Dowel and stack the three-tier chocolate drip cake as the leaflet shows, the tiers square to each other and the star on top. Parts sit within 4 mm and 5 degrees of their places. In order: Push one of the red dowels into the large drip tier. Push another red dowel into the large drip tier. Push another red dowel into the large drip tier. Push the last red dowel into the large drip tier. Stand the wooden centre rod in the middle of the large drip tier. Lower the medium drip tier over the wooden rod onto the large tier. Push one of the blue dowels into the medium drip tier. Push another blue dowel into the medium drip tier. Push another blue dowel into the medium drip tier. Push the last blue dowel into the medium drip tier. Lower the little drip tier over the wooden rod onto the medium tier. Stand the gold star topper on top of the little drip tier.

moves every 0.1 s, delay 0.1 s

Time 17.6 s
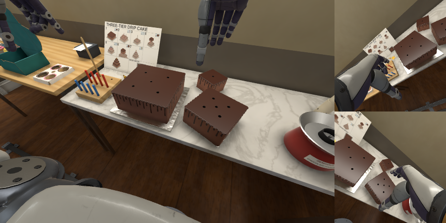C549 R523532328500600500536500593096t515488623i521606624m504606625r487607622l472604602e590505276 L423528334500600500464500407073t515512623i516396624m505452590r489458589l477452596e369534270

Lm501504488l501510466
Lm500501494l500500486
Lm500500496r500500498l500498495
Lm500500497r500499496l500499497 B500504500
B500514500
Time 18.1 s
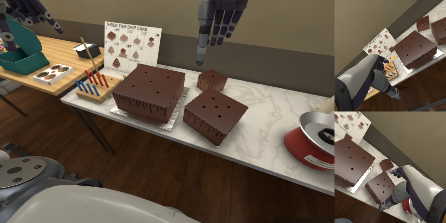C549 R523532328500600500536500593096t515488623i521606624m504606625r487607622l472604602e590505276 L423528334500600500464500407072t515512623i515394624m506456575r490460569l478461561e368534271

Lr500500498 B500527500
B500539501
B500550501
B500558501
B500561501
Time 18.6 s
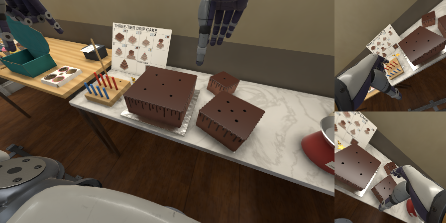C549 R523532328500600500536500593096t515488623i521606624m504606625r487607622l472604602e590505276 L423528334500600500464500407072t515512623i515394624m506456575r490460567l478461560e369534270

B500562501
B500559501
B500554501
B501545501
B501534501
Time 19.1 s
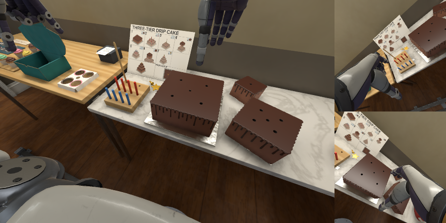C549 R523532328500600500536500593096t515488623i521606624m504606625r487607622l472604602e591505276 L423528334500600500464500407072t515512623i515394624m506456575r490460567l478461560e370534270

B500521500
B500509500
hold
hold
hold
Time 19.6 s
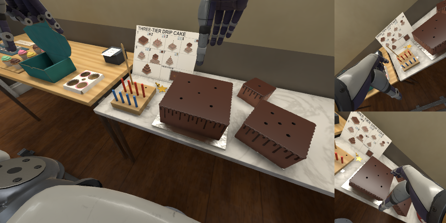C549 R523532328500600500536500593096t515488623i521606624m504606625r487607622l472604602e590505276 L423528334500600500464500407072t515512623i515394624m506456575r490460567l478461560e369534271

hold
hold
hold
hold
hold
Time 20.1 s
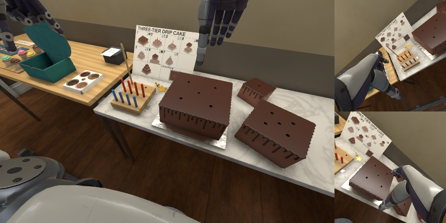C549 R523532328500600500536500593096t515488623i521606624m504606625r487607622l472604602e590505276 L423528334500600500464500407072t515512623i515394624m506456575r490460567l478461560e369534270

hold
hold
L500502502
L500505508500500499500
L500510516500501497500e501513515
